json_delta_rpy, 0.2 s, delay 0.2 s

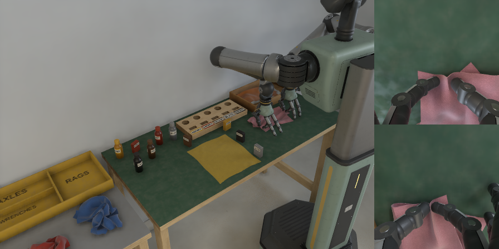R 413 -97 18, 0 1 -100, -99 -16 0, 0, tips 0 -18 144, 23 78 145, 0 -1 145, -23 78 145. L 351 116 19, -1 0 -100, 99 16 -1, 14, tips 0 29 145, 23 -102 130, 0 -2 147, -23 -102 129. Base. Camera -824 1104 1083, 75 -34 -57, -45 -89 -6

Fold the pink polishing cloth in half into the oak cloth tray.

{"right": {"position": {"x": 0.3, "y": -0.4, "z": 0.9}}, "left": {"position": {"x": 0.6, "y": 0.0, "z": 1.0}, "rotation": {"roll": 0.0, "pitch": -0.2, "yaw": 0.0}, "grip": 0.00, "thumb": {"thumb_x": 0.0, "thumb_y": 2.2, "thumb_z": 0.9}, "index": {"index_x": 0.0, "index_y": -1.2, "index_z": -1.4}, "middle": {"middle_x": 0.0, "middle_y": -3.6, "middle_z": 2.4}, "ring": {"ring_x": 0.0, "ring_y": -2.1, "ring_z": -1.4}}}
